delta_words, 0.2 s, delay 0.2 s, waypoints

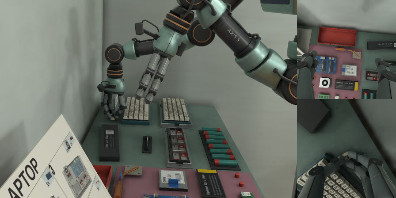R -110 432 1368, 1 100 0, -82 0 58, 3, tips 0 -12 145, 12 12 147, -12 5 145. L 0 199 851, -41 91 -1, -3 0 100, 126, tips 0 75 145, 12 -74 147, -12 -74 147. Base. Camera 1255, 1 26 97, 100 -5 0

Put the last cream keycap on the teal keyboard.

R right 33 up 61 away 7 ccw 16 close 3t500505498i500493497m500500500 L right 1 tipaway 0 B500501500
